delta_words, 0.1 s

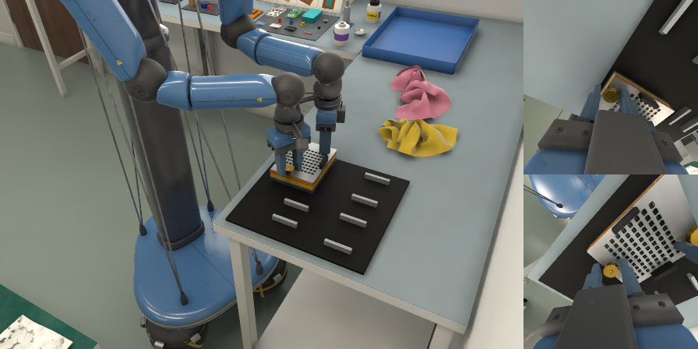R 33 762 911, 0 100 0, 88 0 47, 36. L 132 762 1005, 0 100 0, -15 0 -99, 36. Base. Camera 822, -3 65 76, 100 5 0

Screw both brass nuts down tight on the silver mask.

R left 1 ccw 3 close 36 L up 1 near 1 ccw 4 close 33 B500500500
